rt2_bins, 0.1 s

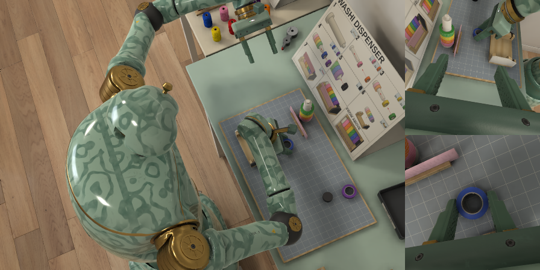R 470 29 25, 46 -8 -88, -16 -99 0, 41. L 499 263 199, 0 -82 -57, -100 0 1, 66. Base. Camera 189 -494 1469, 3 42 -91, 92 -36 -13

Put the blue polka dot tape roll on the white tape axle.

0 132 131 140 128 128 128 192 128 128 128 128 128 128 102 128 128 128
